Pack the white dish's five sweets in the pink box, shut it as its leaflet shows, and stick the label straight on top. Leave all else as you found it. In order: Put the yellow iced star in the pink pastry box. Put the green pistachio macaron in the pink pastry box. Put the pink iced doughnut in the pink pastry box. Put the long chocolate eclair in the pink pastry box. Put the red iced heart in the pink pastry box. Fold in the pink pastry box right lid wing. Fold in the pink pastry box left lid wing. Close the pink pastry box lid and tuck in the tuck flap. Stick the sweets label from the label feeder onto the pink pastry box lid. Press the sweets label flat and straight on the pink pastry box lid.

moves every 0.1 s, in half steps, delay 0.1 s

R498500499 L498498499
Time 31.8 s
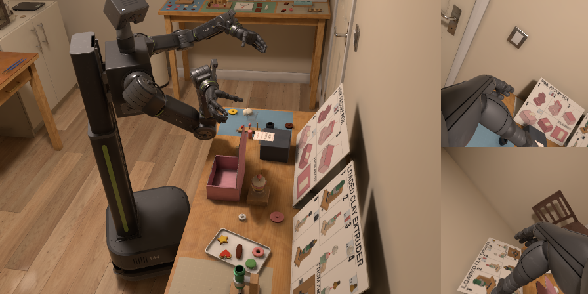C538 R504671517585518450449500414081t513490603i518589604m503590605r489590602l476588586e476734585 L530679649514527405404480481081t513510603i518411604m503411605r489410602l476412586e448701724

R498494499 L498494499
R498480499e500482500 L498480499e501482498
R498460499e500462500 L498460499e501464498
R497444498e502446501 L497444498e501448498
R496438500e504440500 L497436498e504442498
R496438500e505442499 L497438498e504444498
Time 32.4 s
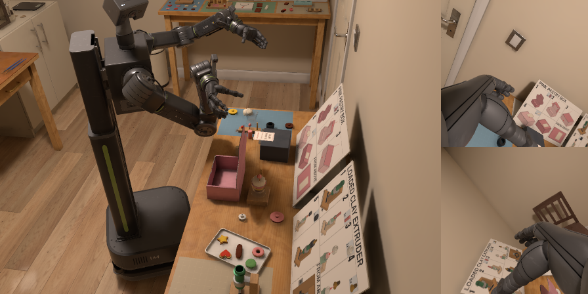C538 R504664517585518450449500414081t513490603i518589604m503590605r489590602l476588586e477726585 L530672649514527405404480481081t513510603i518411604m503411605r489410602l476412586e448693724

R498448499e497450501 L498448499e501448498
R498466499e487466502 L498466499e497460501
R498484499
hold
R498498499
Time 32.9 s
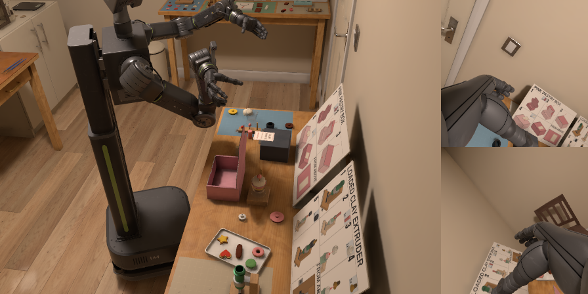C538 R504656517585518450449500414081t513490603i518589604m503590605r489590602l476588586e475719585 L530664649514527405404480481081t513510603i518411604m503411605r489410602l476412586e448686724

hold
hold
hold
hold
B498496497
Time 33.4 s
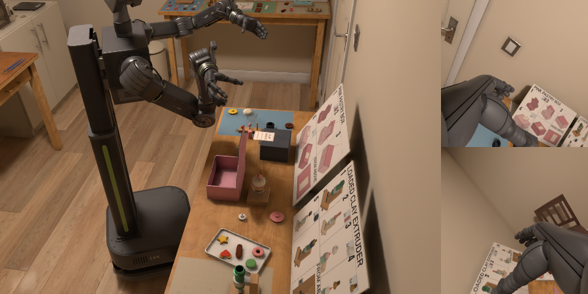C538 R504656517585518450449500414081t513490603i518589604m503590605r489590602l476588586e476719585 L530664649514527405404480481081t513510603i518411604m503411605r489410602l476412586e448686724

B494488493
B490478488
B486470483
B482462478
B479456475
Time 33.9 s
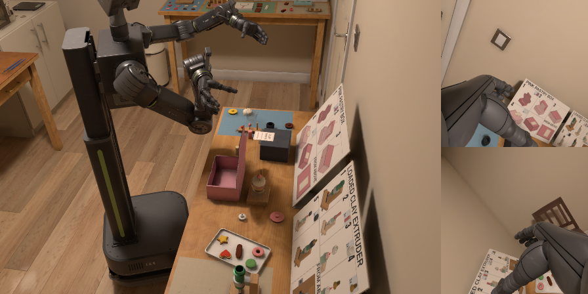C538 R496656497582518445445500417081t513490603i518589604m503590605r489590602l476588586e471719567 L529664628509527404403480486081t513510603i518411604m503411605r489410602l476412586e450686707

B476450471
B473446468
B471442466
B470439465
B470438464
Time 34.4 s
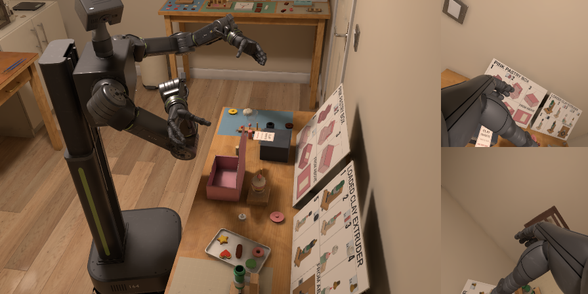C538 R473655454575518436435500424081t513490603i518589604m503590605r489590602l476588586e456719526 L521664579497526404402480498081t513510603i518411604m503411605r489410602l476412586e452686667

B470439464
B471440465
B472443467
B474447470
B477452473
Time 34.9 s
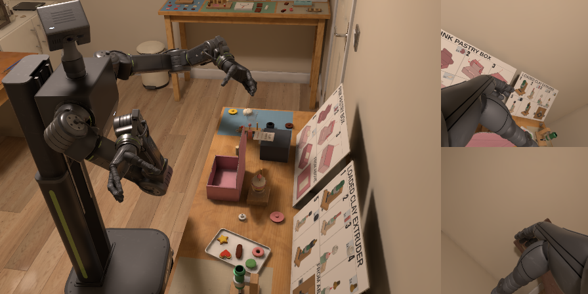C538 R442656410566518427426500433081t513490603i518589604m503590605r489590602l476588586e436719484 L506664528485527405403480510081t513510603i518411604m503411605r489410602l476412586e450686625

L499498506 B480459476
B483466480
B487473484
B492482489
B496491495
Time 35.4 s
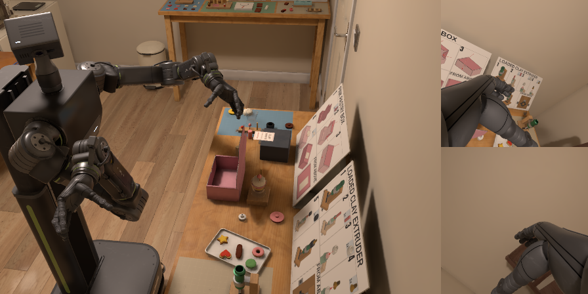C538 R423656388561518423421500438081t513490603i518589604m503590605r489590602l476588586e422719463 L495664502478527406403480517081t513510603i518411604m503411605r489410602l476412586e446686603

hold
hold
hold
hold
hold
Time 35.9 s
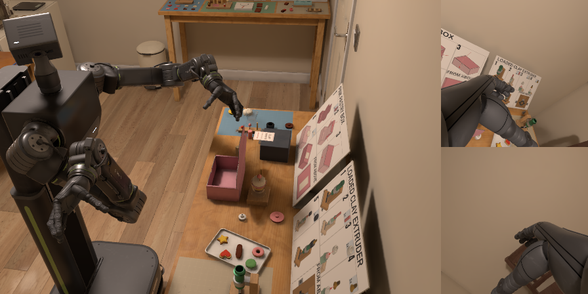C538 R423655389561518423421500438081t513490603i518589604m503590605r489590602l476588586e422719463 L496664502478526406404480517081t513510603i518411604m503411605r489410602l476412586e446686602

hold
hold
hold
Rm500498500
Ri498500500m500484499r500491501l500498501
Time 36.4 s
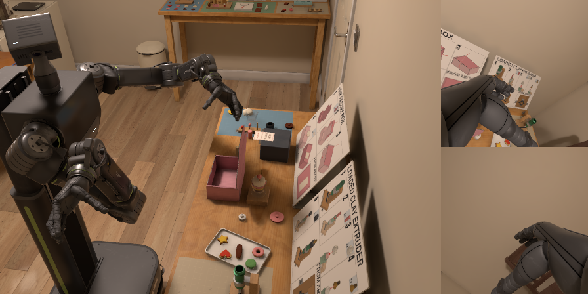C538 R423656388561518423421500438081t513490603i518589604m503589605r489590602l476588586e422719462 L496664502478527406404480517081t513510603i518411604m503411605r489410602l476412586e446686602

Ri496500500m500463488r500464495l502480506
Ri496500500m501453468r502446473l505455497
Ri497500500m502464463r502456456l506448473
Rm502484472l504466460
Rm501496488
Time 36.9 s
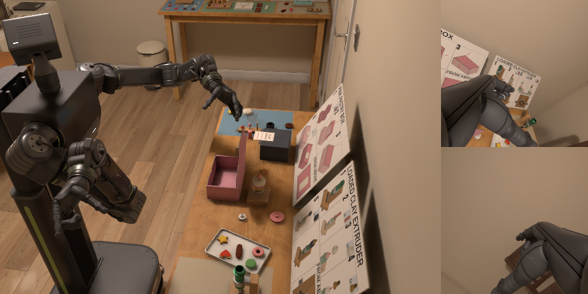C538 R423656388561518423421500438061t513490603i513589604m505537569r491533564l482532565e422719462 L496664502478527406404480517081t513510603i518411604m503411605r489410602l476412586e446686602

Rm500499494l500500487
Rm500500496r500500498l500501496
Rm500500497r500500498 Lt506497501i500497499m500499500
Lt531478501i501492497m500492499r500497499
Rr500500498 Lt549452489i503479488m500481496r499490496l498496498
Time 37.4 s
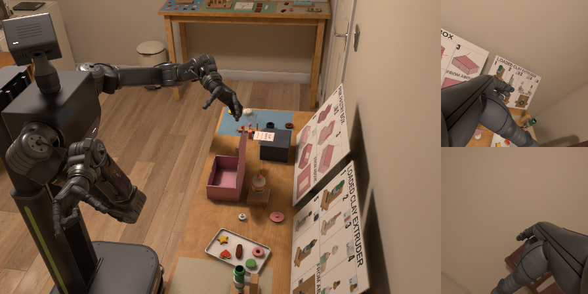C538 R423656388561518423421500438061t513489603i513589604m505537562r491533558l482533551e422719462 L496664502478527406404480517081t522506605i518408603m503408605r489409602l476412586e446686602

Lt543430472i504473481m500470487r497477487l495492494
Lt510424460i504477481m500471483r496474483l492487488
Lt489446468i502486486m500484489r497483488l492488488
Rr500501499 Li501497497m500492493r499492493l495494493
Lt489491496i501498498m500498498r499497497
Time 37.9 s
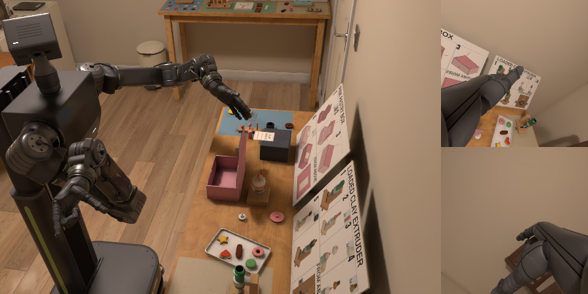C538 R423656388561518423421500438061t513489603i513589604m505537562r491533556l482533551e422719462 L496664502478527406404480517027t554418565i522381584m503375589r486382586l468401576e446686602

Lt494501505i501507507m500523514r500508506l499501501
Lt492509511i502516513m501570512r502545517l502521510
Lt486514513i502519514m501589478r506581497l509555503
Lt481514510i502515509m501566453r506575462l513565476
Lt485509505i500510505r507542449l510544459
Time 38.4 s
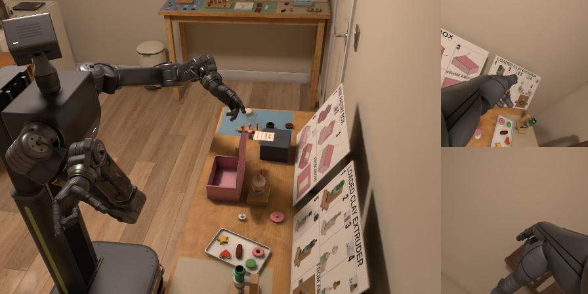C538 R423656388561518423421500438061t513489603i513589604m505537562r491534556l482533551e422719462 L496664502478527406404480517000t536428578i525400598m504464577r490459585l475455581e446686602

Lt491504500i500508504r503510468l506514465
Lt497502499m500500494r499500488
Lt500503502m500499496r500500496l501499495
R502502504496500500500t500506501i500495501 L498500503496500502500t500503502
R512506511488500497500t500509500i500490498e471532506 L498504508493500508500t500502501
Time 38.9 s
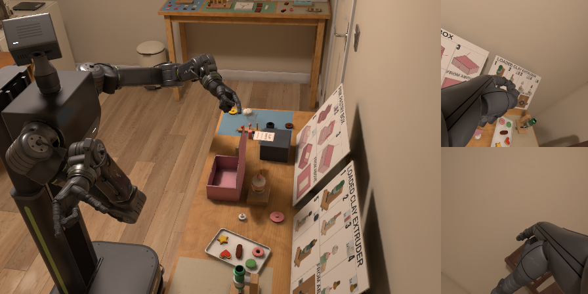C538 R423656388561518422421499438059t513491604i513588604m505537562r491534556l482533551e421719463 L496664502478526406404480517000t528433580i525408602m504466555r492469550l482469546e446686602

R524510523478498494500t500511496i500488494e438560499 L497510517485502514500m500500499
R536516534467498493500t500513489i500487487e407580481 L498516524478502522500
R545520542461496491500t500512487i500489489e384586465 L499520530472502528500
R550524545455496490500t500511490i500490493e381578470 L500524532469502533500
R554526547453496489500t500503499i500498500l500500499e390560478 L500524532467502534500
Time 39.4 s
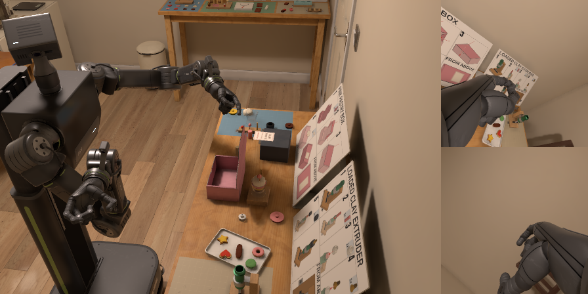C538 R431658396561496421421489439030t513510592i513567592m505537562r491534556l482533551e403735459 L495667507474507404408467522000t528434579i525408602m504466554r492469550l482468545e442692606

R555526548453494489500t501511498i502489496m500500498r500500498l500500498e401544471 L499524534467502534500
R557526549452494491500t500502499i500498499m500499500r500499500l501500500e416530465 L499524534467502534500
R557526549452494491500t500507497i501493498m500500499r500500499l501500500e433520461 L497524533468504532500
R556526546452496491500t500498499i499504501m500500501r500500501 L498524531468504532500
R556526546450496490500 L498524531468504532500
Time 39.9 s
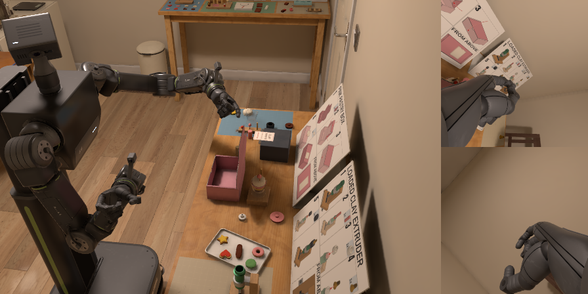C538 R444663406562465430422474443019t513517590i514560591m505536561r492534555l482533550e386741453 L496671514474476406419452534000t528434579i525408602m504466554r492469550l482468545e435702608

R555526545450496490500 L498524531467502534500
R553528544450494490500 L498524531468502535500
R549528542454494492500e496494470 L496522530468502535500
R545526538457492494500e502496485 L496522530467502534500
R543524534457490498500e501494482 L496522530468500535500
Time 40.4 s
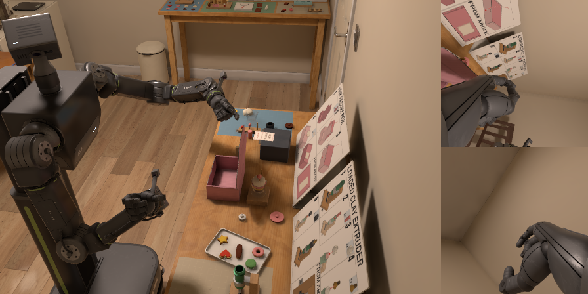C538 R455668417561439449421461452023t514515590i513564591m505537562r492534555l482533550e383741445 L496676521483449416434443548000t528434579i525408602m504466554r492469550l482468545e428711609

R538522531457488503500 L495522532468498535500
R536524530455486506500 L494520531471496534500
R532524528456486509500e493488457 L493522528473494535500
R533524526456486509500e497486461 L493520528472494537500
R535524527456484509500 L495520529472492537500
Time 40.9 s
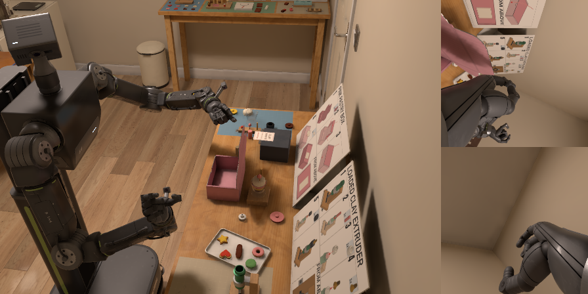C538 R464673424567429477427444461023t514515590i513564591m505537562r492534555l482533550e382738437 L496680529502429429448439559000t528434579i525408602m504466554r492469550l482468545e420718610

R534524529454484508500 L495520529472494537500
R534526529454484508500 L495520529472494537500
R532526528456486509500 L495518529470494536500
R533526526456486509500 L495518529470492536500
R532526525455486511500 L495518529471492534500
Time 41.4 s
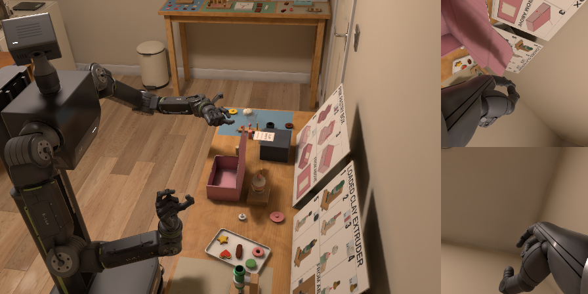C538 R472679432572431509434429475023t514515590i513564591m505537562r492534555l482533550e384732426 L496684536527420447461440570000t528434579i525408602m504466554r492469550l482468545e411723612

R532526525453484510500 L495518529473494535500
R529528526455486511500 L493516528472494537500
R527528525456486512500 L493516528472494537500
R524526523459488518500 L495516529472492537500
R520524521461490524500 L495516529473492538500
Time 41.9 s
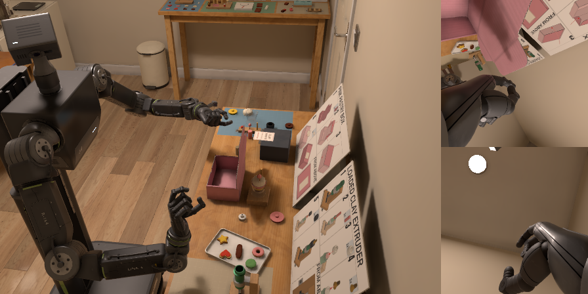C538 R479686438574445537443418494024t514515590i513564591m505537562r492534555l482533550e387725418 L496688543551421465473447581000t528434579i525408602m504466554r492469550l482468545e404725615

R518524520462492529500 L495516529475492539500
R517522519463492532500 L493514528475490539500
R517522519463494532500 L493514528478490538500
R515524518463494532500 L495514529478490538500
R515524518465494533500 L496514530478490538500
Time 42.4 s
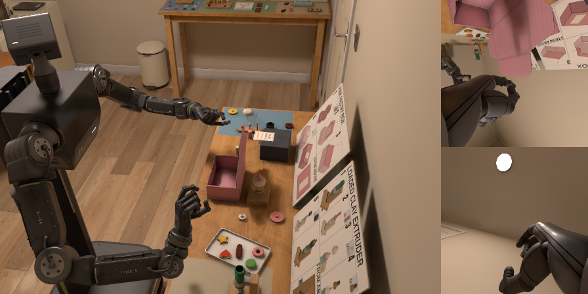C538 R483692443581475553462409515024t514515590i513564591m505537562r492534555l482533550e385717409 L496692549574435483482456588000t528434579i525408602m504466554r492469550l482468545e399721621

R515524518465494533500 L496514530477490540500
R515526518463494532500 L496514530477490540500
R515526518463494532500 L496512530477490540500
R512528519463494532500 L496512530477490540500
R511528518463494532500 L496512530477490540500
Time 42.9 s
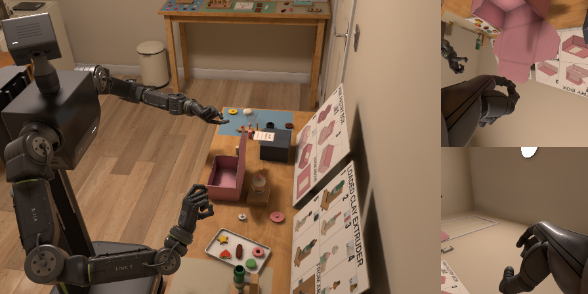C538 R487700447580510559483409538024t514515590i513564591m505537562r492534555l482533550e385708402 L496696556591459498487467593000t528434579i525408602m504466554r492469550l482468545e398714628

R511528518463494532500 L496512530477490540500
R510528515465494533500 L496512530477490540500
R508528514467498534500 L498512531477490540500
R506528513470504536500 L498512531479490541500
R505528515472510537500 L498512531480490539500
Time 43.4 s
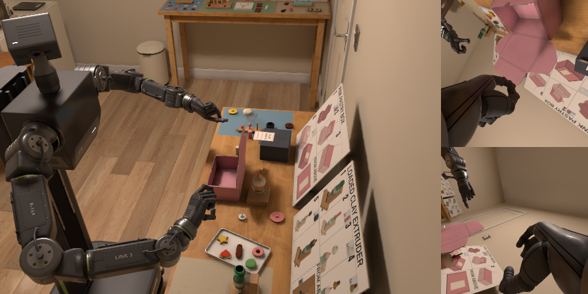C538 R490708450572543554503420560024t514515590i513564591m505537562r492534555l482533550e388697397 L496700563599489510488480597000t528434579i525408602m504466554r492469550l482468545e398704634

R505528515473514538500 L498512531481492540500
R504528514473516538500 L500512532480492542500
R504528514473516538500 L500510532480492542500
R503530511475516539500 L499510534482492543500
R503530511476516537500 L501510535482492543500
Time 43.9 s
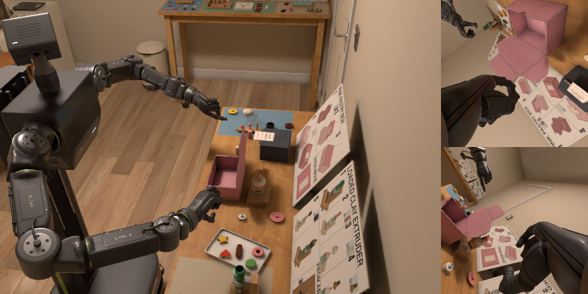C538 R491715453560571536531438572024t514515590i513564591m505537562r492534555l482533550e391685394 L496704570596521516486490599000t528434579i525408602m504466554r492469550l482468545e399690639

R501530510476516537500 L501512535482492543500
R501532510473516538500 L501512535480492542500
R501534510473516538500 L501512535480492542500
R500534507473516538500 L501512535480492542500
R501534505472518540500 L502512533480492542500
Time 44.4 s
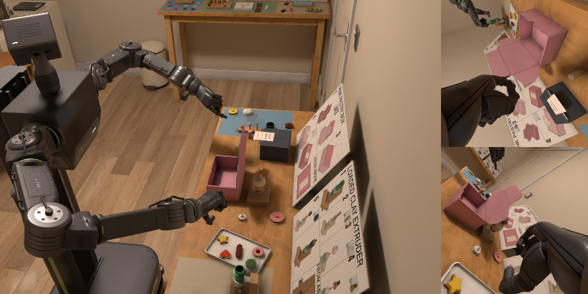C538 R491724455541590515553463577024t514515590i513564591m505537562r492534555l482533550e402664397 L497708578584553516482499598000t528434579i525408602m504466554r492469550l482468545e400679641

R502534504472518540500 L502512533480492542500
R503530502473518538500 L503512532480494542500
R502528504475516534500e561436575 L502512529482494538500
R501522503482512527500 L500508521487496530500
hold
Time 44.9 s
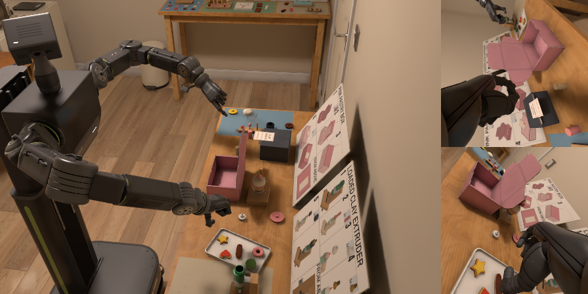C538 R491731456516599495568493573024t514515590i513564591m505537562r492534555l482533550e416646412 L497712584564576511477506597000t528434579i525408602m504466554r492469550l482468545e402679641

hold
hold
hold
hold
hold
hold
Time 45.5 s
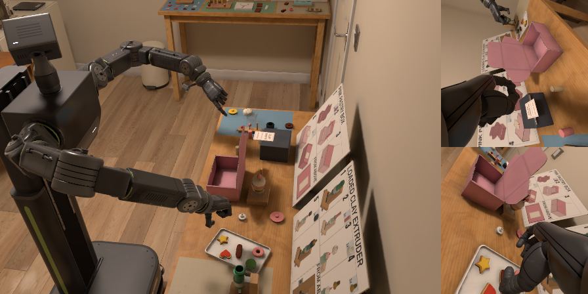C538 R491731456514599493569496573024t514515590i513564591m505537562r492534555l482533550e417645414 L497712585562578510476506597000t528434579i525408602m504466554r492469550l482468545e402679641

R496498500 L496498500
L496496500
hold
hold
hold
R497504501496502502500 L497500501497498505500
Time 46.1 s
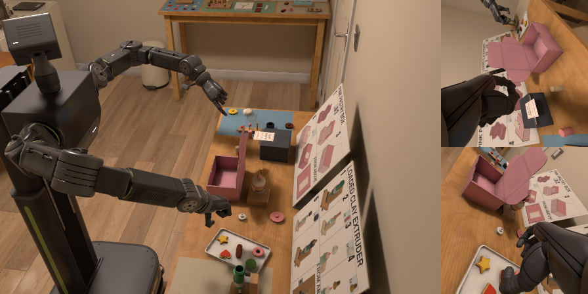C538 R491731456514599493569496573024t514515590i513564591m505537562r492534555l482533550e417645414 L497712585562578510476506597000t528434579i525408602m504466554r492469550l482468545e402679641

R499506502494504506500e513498514 L497502505495498509500
R499504502494502506500
L498500503
hold
hold
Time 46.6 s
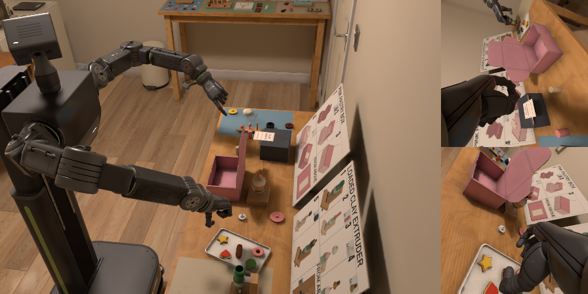C538 R491732456510599490570500572024t514515590i513564591m505537562r492534555l482533550e418644415 L497712586559580509475507597000t528434579i525408602m504466554r492469550l482468545e402679641

R499506502
R501516505500498500500
R500538507500496500500
R501556505500494500500
R500566504500494500500
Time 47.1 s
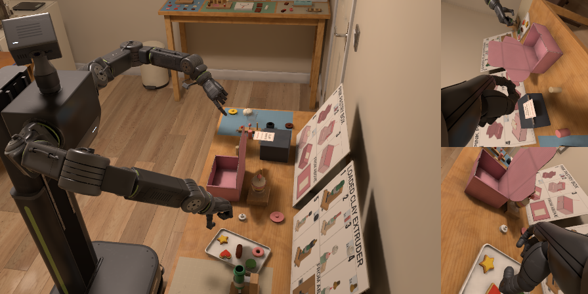C538 R491738457510599490568500573024t514515590i513564591m505537562r492534555l482533550e420648416 L497712586559580509475507597000t528434579i525408602m504466554r492469550l482468545e402679641

R501560503500494500500
R499540502
R497518501
hold
hold
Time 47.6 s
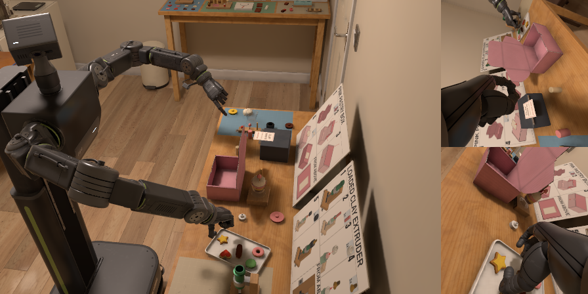C538 R492746457510599491566500575024t514515590i513564591m505537562r492534555l482533550e422655416 L497712586559580509475507597000t528434579i525408602m504466554r492469550l482468545e402679641

hold
R498520499
R499540497501498498500
R499552497
R499550495
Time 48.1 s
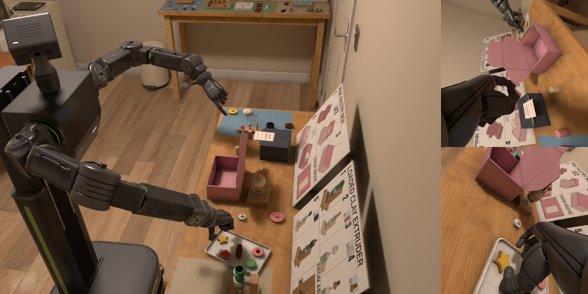C538 R492751457511599491566500575024t514515590i513564591m505537562r492534555l482533550e423660416 L497712586559580509475507597000t528434579i525408602m504466554r492469550l482468545e402679641

R496542495
R494534494
R495520497
R497510498
hold
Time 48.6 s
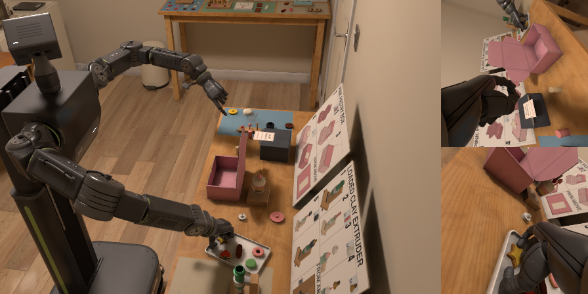C538 R492758456511599491566499576023t514515590i513564591m505537562r492534555l482533550e423665416 L497712586559580509475507597000t528434579i525408602m504466554r492469550l482468545e402679641

Ri500500501
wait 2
Rt500504500i500496501
hold
Rt500504500i500495500
Ri500495500
Rt500502500
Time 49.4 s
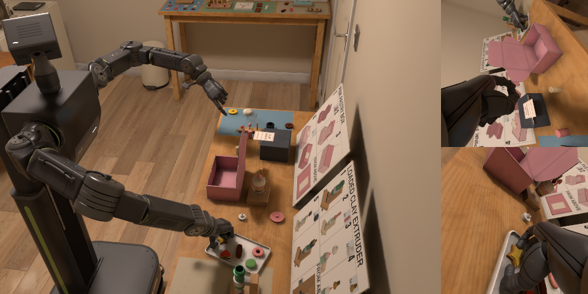C538 R492758457511599491566499576018t514518590i514560591m505537562r492534555l482533550e423665416 L497712586559580509475507597000t528434579i525408602m504466554r492469550l482468545e402679641

Rt500502500i500496501
Rt501503500i501496501
Rt501503500i501496501
Rt501503500i501496501
Rt500500499i500499500
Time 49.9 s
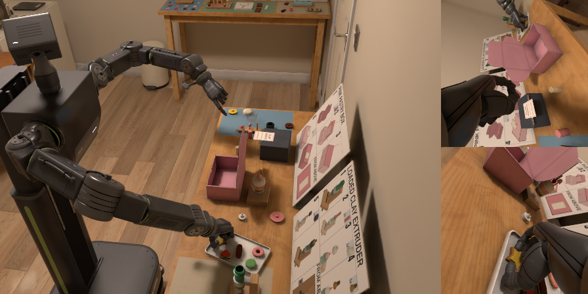C538 R492758457511599491566499576012t514521590i515555591m505537562r492534555l482533550e423665416 L497712586559580509475507597000t528434579i525408602m504466554r492469550l482468545e402679641

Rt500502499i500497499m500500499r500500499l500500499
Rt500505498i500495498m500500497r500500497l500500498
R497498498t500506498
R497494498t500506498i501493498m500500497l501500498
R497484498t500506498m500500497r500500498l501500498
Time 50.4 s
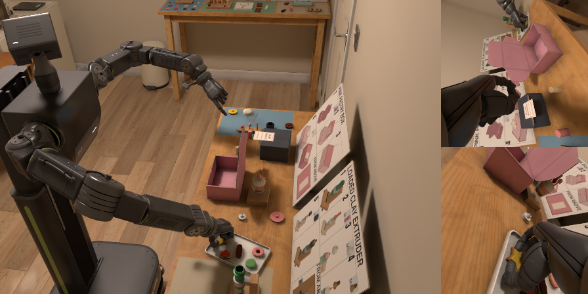C538 R491758456511599491566499576010t514523590i515555591m505537560r492534553l482533548e423665416 L497712586559580509475507597000t528434579i525408602m504466554r492469550l482468545e402679641

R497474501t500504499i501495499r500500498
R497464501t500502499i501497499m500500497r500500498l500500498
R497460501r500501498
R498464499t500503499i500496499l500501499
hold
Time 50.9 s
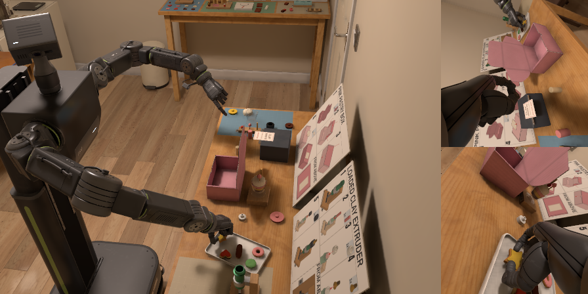C538 R491752456511599491565499576010t514523590i515554592m505537556r492534550l482533545e423659415 L497712586559580509475507597000t528434579i525408602m504466554r492469550l482468545e402679641

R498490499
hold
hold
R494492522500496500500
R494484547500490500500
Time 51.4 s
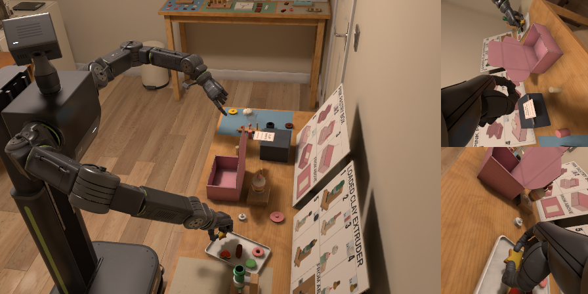C538 R491750456511599491565500576010t514523591i515554592m505537555r492534550l482534545e423658416 L497712586559580509475507597000t528434579i525408602m504466554r492469550l482468545e402679641

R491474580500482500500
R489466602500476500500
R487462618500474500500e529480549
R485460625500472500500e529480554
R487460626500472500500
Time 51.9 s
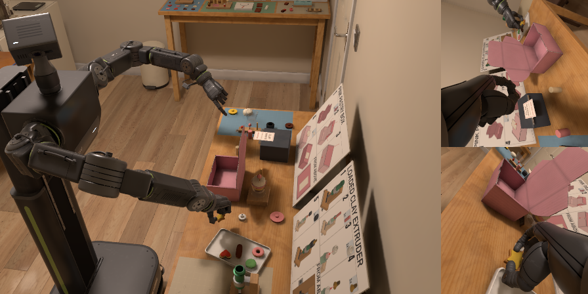C538 R490744476512599492554500584010t514523591i515554592m505537555r492534550l482534545e428653426 L497712586559580509475507597000t528434579i525408602m504466554r492469550l482468545e402679641

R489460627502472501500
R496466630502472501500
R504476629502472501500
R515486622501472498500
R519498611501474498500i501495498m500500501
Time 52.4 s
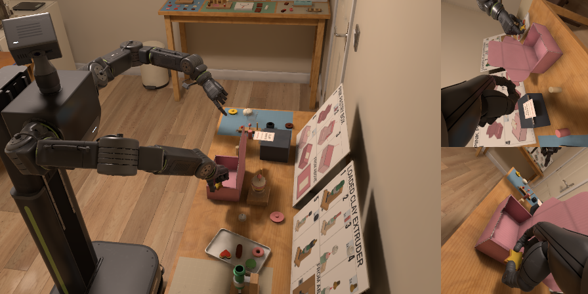C538 R489737504513599495535500594010t514523591i515554592m505537555r492534550l482534545e435654440 L497712586559580509475507597000t528434579i525408602m504466554r492469550l482468545e402679641

R518516596501478498500t500504498i501494497m500501500r500501499
R512534579503482499500t500505498m500501499l500501499
R508556562503486499500i501493496r500501498
R504572549501490498500t500506497m500500498l500500498
R500578532501494498500t500507497i501492496l500500499
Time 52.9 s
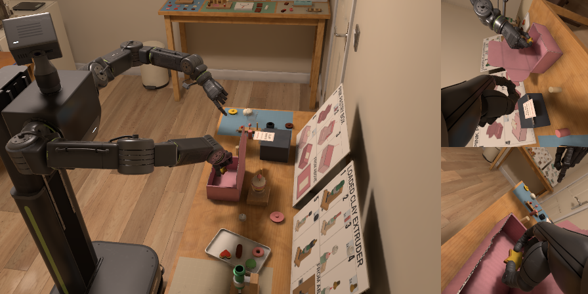C538 R493744523513599497520500598010t514523591i515554592m505538555r492535548l482535544e440668454 L497712586559580509475507597000t528434579i525408602m504466554r492469550l482468545e402679641

R497574517r500501499
R497560505m500500499l500501499
R498544499
R499524497
hold
